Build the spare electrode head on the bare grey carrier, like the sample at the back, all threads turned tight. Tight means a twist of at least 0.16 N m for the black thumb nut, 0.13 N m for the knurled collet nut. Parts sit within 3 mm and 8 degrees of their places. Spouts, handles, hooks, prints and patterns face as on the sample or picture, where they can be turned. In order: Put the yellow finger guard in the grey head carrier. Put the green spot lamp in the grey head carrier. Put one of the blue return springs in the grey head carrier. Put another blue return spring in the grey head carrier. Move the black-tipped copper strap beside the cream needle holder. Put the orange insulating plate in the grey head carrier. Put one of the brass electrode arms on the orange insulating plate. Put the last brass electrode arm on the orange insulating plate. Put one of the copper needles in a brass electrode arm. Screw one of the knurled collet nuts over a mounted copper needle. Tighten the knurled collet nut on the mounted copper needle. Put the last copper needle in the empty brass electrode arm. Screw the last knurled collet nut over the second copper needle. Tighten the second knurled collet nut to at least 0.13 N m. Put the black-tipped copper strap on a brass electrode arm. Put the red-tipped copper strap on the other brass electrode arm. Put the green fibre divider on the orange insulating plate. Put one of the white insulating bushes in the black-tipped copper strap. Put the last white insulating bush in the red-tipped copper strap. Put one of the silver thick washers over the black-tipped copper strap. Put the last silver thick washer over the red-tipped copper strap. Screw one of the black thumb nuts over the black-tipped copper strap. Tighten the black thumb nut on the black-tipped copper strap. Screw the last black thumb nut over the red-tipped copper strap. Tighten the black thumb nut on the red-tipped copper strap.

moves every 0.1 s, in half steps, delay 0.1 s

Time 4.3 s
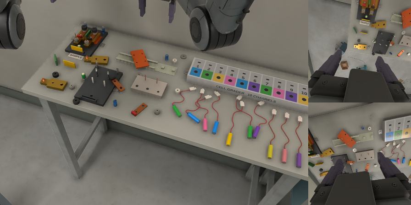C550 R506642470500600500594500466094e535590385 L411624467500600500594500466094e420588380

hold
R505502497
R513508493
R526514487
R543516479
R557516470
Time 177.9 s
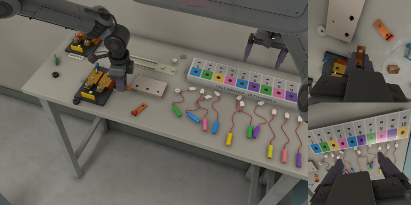C550 R593659432500600500594500467094e587601342 L473689432500600500501500400020e415579395

L467484529500420500500
L467486527500418500500
L465488529500418500500
L463492530500418502500
L465498529500422502500
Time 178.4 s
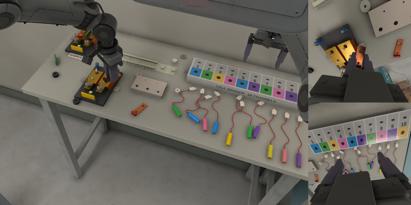C550 R593659432500600500594500467094e587601342 L464685440501600500571500430020e418582386

L476508521500438500500
L486514513500458500500
L495510507500478500500
L498504502
hold
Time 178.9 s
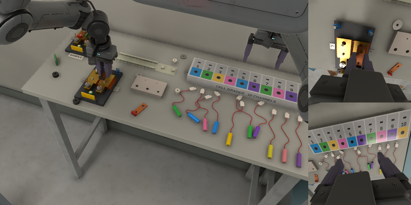C550 R593659432500600500594500467094e587601342 L459687444500600500594500466020e422585383

hold
L500514500
L500528502
L502526502
L502518500
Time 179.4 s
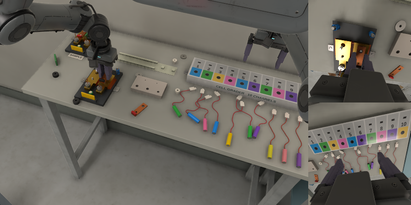C550 R593659432500600500594500467094e587601342 L459692444500600500594500466020e424586384

L500508500
hold
hold
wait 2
L500506500
L500512500
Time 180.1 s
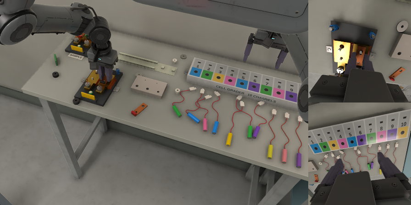C550 R593659432500600500594500467094e587601342 L459693444500600500594500466020e424586385

hold
hold
hold
L500502500500500500510
L500500500500500500505
hold
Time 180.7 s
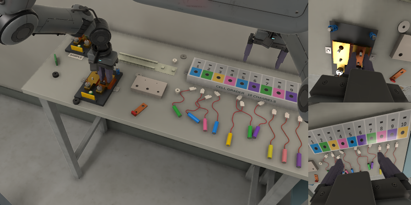C550 R593659432500600500594500467094e587601342 L459694444500600500594500466020e424587385

hold
hold
hold
L500498500
L500484500
L501468496
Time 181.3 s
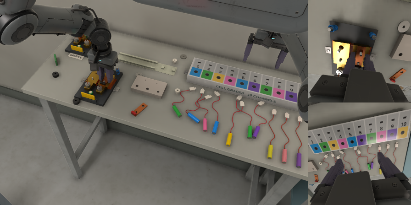C550 R593659432500600500594500467094e587601342 L459694444500600500594500466025e424586385

L519460482500506500500
L540462464500516500500
L559484446500520500500
L569506436500522500500
L574518433500524500500
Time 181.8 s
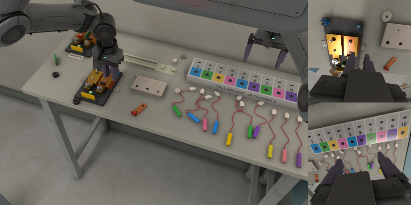C550 R593659433500600500594500467094e587601342 L467686437500600500590500457025e422585380

L572518433500524500500
L571518433500522500500
L567518438500522500500
L554514451500516500500
L536510466500510500500
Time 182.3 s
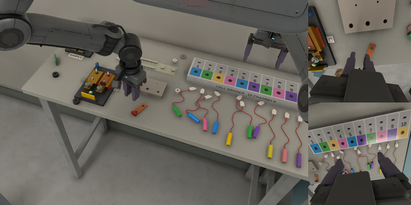C550 R593659432500600500594500467094e587601342 L488691417500600500577500437025e425586380

L519504482
hold
hold
hold
L498516500500500500506
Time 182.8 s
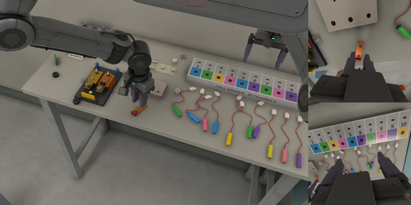C550 R593659432500600500594500467094e587601342 L492692414500600500576500434025e425587380

L498530498
L500536498
L500536500
L500528502502502498500
L500516500
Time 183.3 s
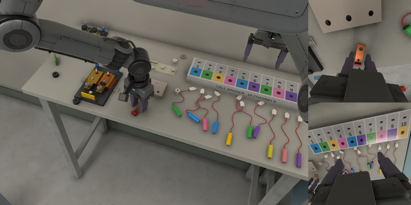C550 R593659432500600500594500467094e587601342 L491700414500600500575500434031e429589382

L498506500500500500500
hold
L502500500
hold
L500500500500500500485
hold
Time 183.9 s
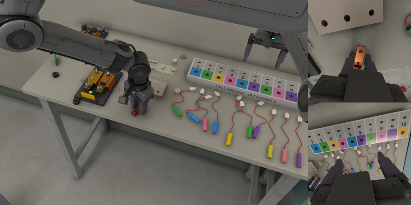C550 R593659432500600500594500467094e587601342 L491702414500600501575500434031e429589382

hold
hold
hold
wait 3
L500480500
L494460503500498500500
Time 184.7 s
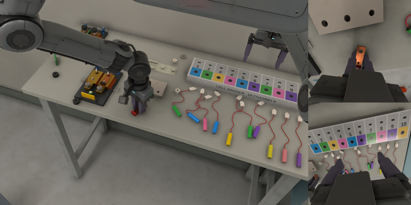C550 R593659432500600500594500467094e587601342 L491701414500600501575500434020e428589382

L471448520500490500500
L448444539500484500500
L431448554500484500500
L424458560500482500500
L422464562500482500500
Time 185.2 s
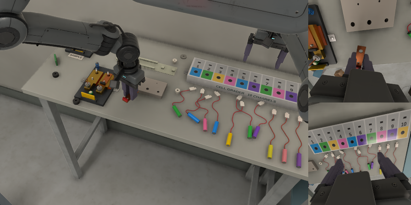C550 R593659432500600500594500467094e587601342 L479687423501600501582500443020e420583377

L420466562498482500500e485490507
L419474565498482502500
L417486565500482502500
L422508562500482500500
L428526557500484500500
